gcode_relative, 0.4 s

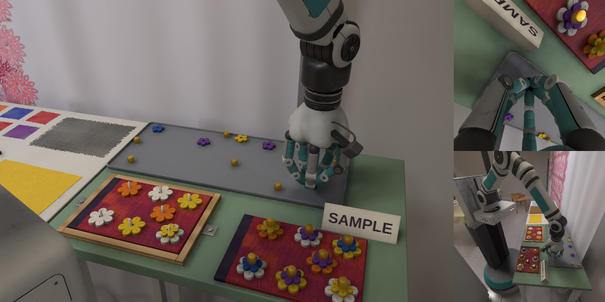R 623 -74 47, 0 3 -100, -11 99 3, 12, tips 0 -13 146, 14 -5 147, 9 12 146, -9 12 146, -14 -5 147. Base. Camera 65 -366 491, 63 56 -53, 65 -76 -3

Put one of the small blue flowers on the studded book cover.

G91 G1 X-64.4 Y59.1 Z24.1 A-0.5 B0.1 C0.0 S0.0
